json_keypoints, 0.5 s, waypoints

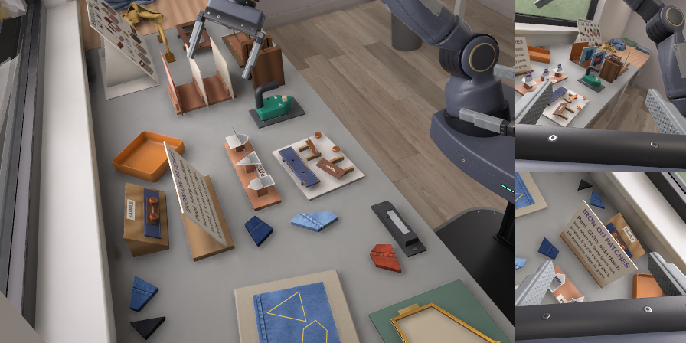R 688 -313 365, 64 19 -75, 61 -72 34, 110. L 345 54 318, 22 -97 -7, -94 -24 24, 110. Camera 1012 494 826, -31 -68 -66, -85 51 -13
{"right": {"points": [611.2, -336.3, 454.8, 647.9, -266.7, 343.3, 727.2, -360.1, 387.0]}, "left": {"points": [318.4, 170.3, 326.1, 284.2, 38.4, 333.3, 406.6, 69.0, 302.1]}}

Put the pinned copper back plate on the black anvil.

{"right": {"points": [506.5, -372.8, 359.5, 469.0, -302.5, 248.7, 591.3, -345.9, 256.0]}, "left": {"points": [318.1, 170.2, 326.1, 283.9, 38.3, 333.3, 406.4, 68.9, 302.2]}}
